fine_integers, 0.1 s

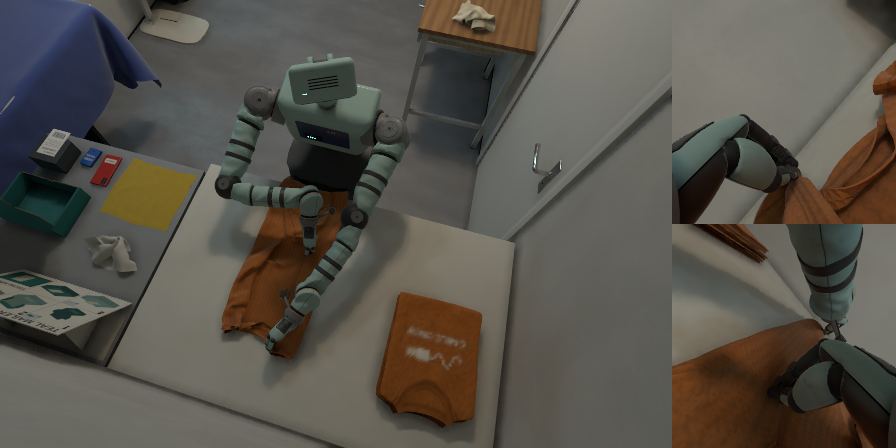R 488 62 14, 19 4 -98, 96 19 19, 0, tips 10 40 102, 17 35 103, 2 40 105. L 838 40 41, 60 -21 -77, -73 25 -63, 0, tips 11 -34 103, 16 -42 105, 4 -37 103. Base. Camera 936 275 1315, -40 -11 -91, -29 96 1
48781,6240,1433,19078,23328,2283,0,998,4003,10197,1731,3494,10273,178,4022,10458,83789,3999,4113,-15320,21496,-7664,0,1073,-3437,10346,1584,-4249,10508,435,-3731,10281,0,0,0

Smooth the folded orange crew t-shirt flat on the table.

48791,6250,1271,19083,23337,2264,0,1562,5756,9303,1523,2316,9593,395,3242,10027,83945,4097,4667,-15305,21493,-7676,2793,1273,-1737,10446,1784,-6049,10608,435,-6031,10581,17,3,0
